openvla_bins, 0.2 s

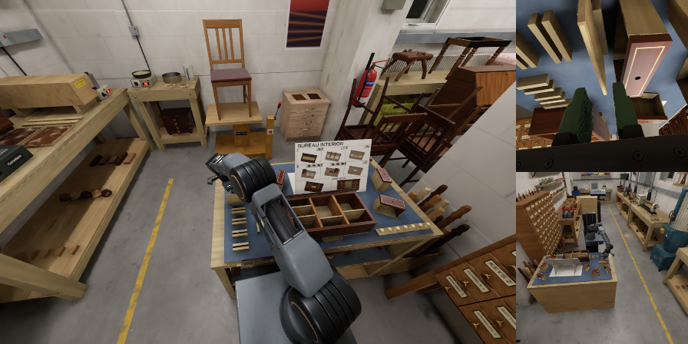R -103 82 863, 39 62 68, -13 -69 71, 26. Base. Head -11 45. Camera 1562, 0 -71 -70

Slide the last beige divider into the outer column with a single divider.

121 136 134 128 128 128 71 128 128 128 128 128
